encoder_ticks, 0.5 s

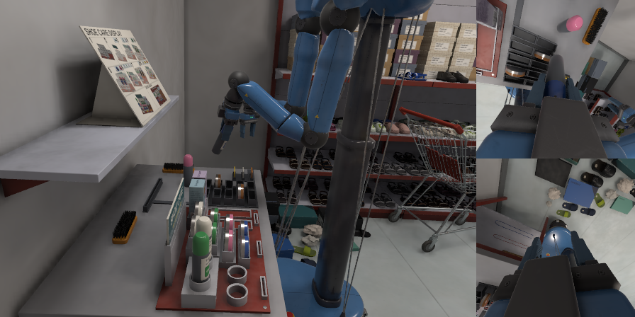R joints 52 -2 101 1 -99 0, 295 -484 927, 1 0 -100, -79 -62 -1, 59. L joints -22 -1 126 10 -108 39, 410 40 1076, 19 -26 -95, 19 -94 30, 40. Torso joints 836. Base. Camera 381 1239 1421, -2 -94 -35, -100 0 5
2637,2024,3200,2055,922,2051,59,1795,2031,3486,2164,817,2497,40,836,0,0,2048

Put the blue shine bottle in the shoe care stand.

2636,2024,3200,2055,922,2052,59,2004,1965,3589,2077,800,2161,32,836,0,0,2048
